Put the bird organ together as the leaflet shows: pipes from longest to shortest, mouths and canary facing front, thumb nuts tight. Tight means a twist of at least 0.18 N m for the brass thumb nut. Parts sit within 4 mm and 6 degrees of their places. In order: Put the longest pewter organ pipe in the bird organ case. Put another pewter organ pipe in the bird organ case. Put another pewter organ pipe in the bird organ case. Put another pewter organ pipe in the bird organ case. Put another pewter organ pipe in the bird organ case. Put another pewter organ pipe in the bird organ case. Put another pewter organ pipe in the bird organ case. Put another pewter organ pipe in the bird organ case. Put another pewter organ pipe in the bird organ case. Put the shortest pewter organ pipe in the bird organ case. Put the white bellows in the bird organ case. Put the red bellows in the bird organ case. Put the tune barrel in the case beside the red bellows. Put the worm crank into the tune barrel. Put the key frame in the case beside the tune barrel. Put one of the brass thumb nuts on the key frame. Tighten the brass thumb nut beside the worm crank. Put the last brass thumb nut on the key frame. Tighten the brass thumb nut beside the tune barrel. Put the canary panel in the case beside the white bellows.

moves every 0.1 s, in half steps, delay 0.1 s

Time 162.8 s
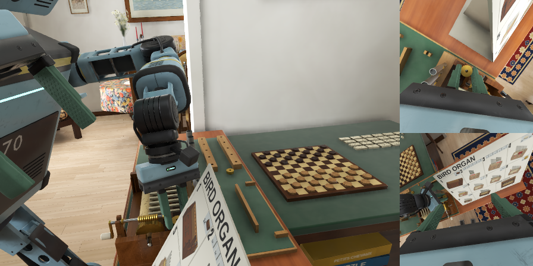C521 R466525306549587507495511401110e403512243 L484587351510596474407500463024e471513439

L500500500500514500507
L500500500500450500500
L500500500500420498500e493464474
L500500500500412500500
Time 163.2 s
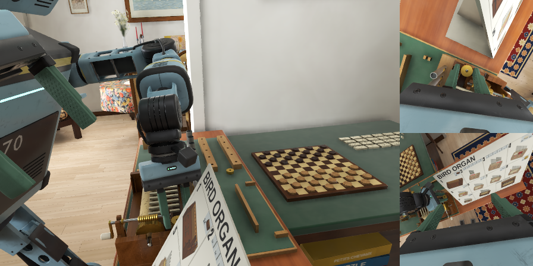C521 R466525306549587507495511401110e403512243 L484587351511596474409500459031e471514441

L500498500500410500500
L500502500500404500500
L502500500500398500500e489488447
L502500502500392500500
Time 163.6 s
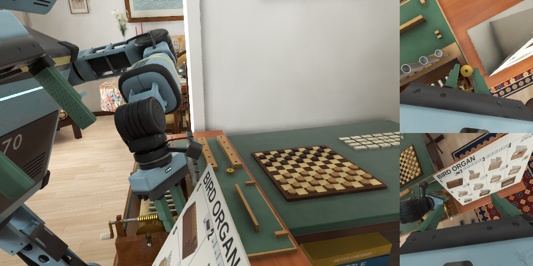C521 R466525306549587507495511401110e402511243 L484587351525596488457500410031e470509433

L500498502500388500500
L500496500500438500490
L500502500500530500500e502494508
L500502500500592500500
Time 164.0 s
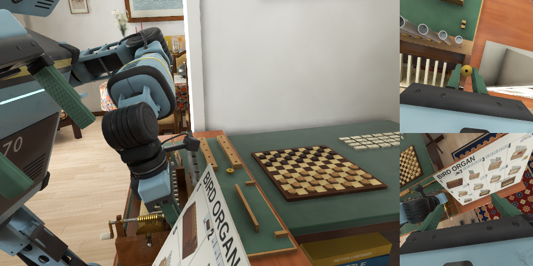C521 R465525306549587507495511401110e403512243 L484587352527596504514500401025e467508423

L500502500500608500494
L500502500500606500500
L500502500500598500500
L500502500500592500500
